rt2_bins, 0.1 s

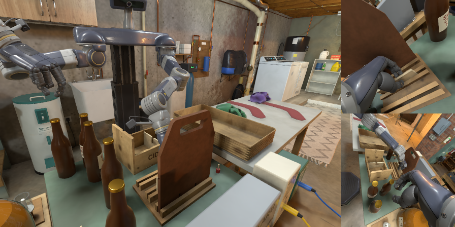R 430 -392 332, -14 10 -98, 57 82 0, 20, tips 15 29 125, 24 65 126, 6 64 125, -10 40 66, -22 39 59. L 658 -114 77, -2 0 -100, -99 -12 2, 14, tips 15 -32 125, 24 -61 125, 6 -62 125, -10 -40 66, -22 -39 59. Base. Camera 1034 -359 463, -78 51 -36, 53 85 3

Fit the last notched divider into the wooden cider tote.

0 128 128 128 128 128 128 201 128 128 128 128 128 128 128 128 128 128 128 128 128 128 128 128 128 128 128 128 128 241 128 127 128 128 129 128 128 129 128 128 128 128 128 128 128 128 128 128
